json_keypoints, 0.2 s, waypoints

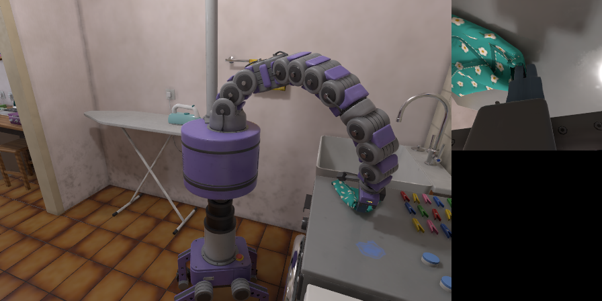R 467 -355 888, 19 37 -91, -42 -81 -41, 2. Base. Camera -92 -1059 1401, 10 92 -37, 99 -10 1
{"arm": {"points": [444.6, -399.2, 997.3, 471.6, -346.4, 892.4, 462.5, -364.2, 883.4]}, "base": [0.0, 0.0, 0.000]}

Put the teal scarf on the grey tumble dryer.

{"arm": {"points": [431.0, -424.5, 986.8, 459.7, -369.9, 883.1, 449.7, -389.4, 872.9]}, "base": [-0.1, 0.0, 0.000]}
